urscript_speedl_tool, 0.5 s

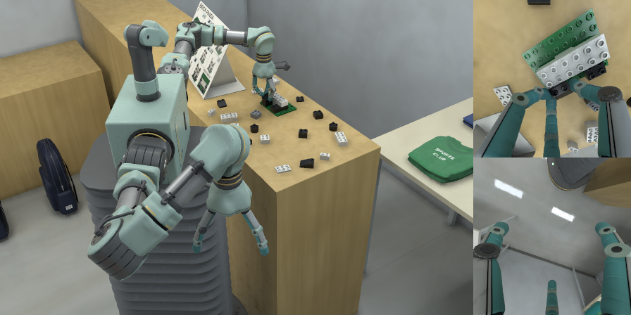R -50 802 805, 0 100 0, 91 0 41, 142, tips 0 -82 147, 71 41 147, -71 41 147. L 63 1053 1846, 1 100 -2, 51 -3 -86, 18, tips 0 37 146, 5 -5 145, -5 -5 145. Base. Camera 2048, -3 59 80, 100 5 0

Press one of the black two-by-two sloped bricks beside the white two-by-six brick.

speedl(in_tool([-0.002, -0.002, 0.001, 0.00, 0.00, 0.00]), a=5) # right
rq_move(0) # right
set_thumb([0.000, 0.000, 0.000]) # right
set_index([0.000, 0.000, 0.000]) # right
set_middle([0.000, 0.000, 0.000]) # right
speedl(in_tool([-0.003, -0.001, 0.017, 0.03, -0.02, 0.00]), a=5) # left
rq_move(218) # left
set_thumb([0.000, 0.000, 0.000]) # left
set_index([0.000, 0.000, 0.000]) # left
set_middle([0.000, 0.000, 0.000]) # left
set_base([0.000, 0.000, 0.000])
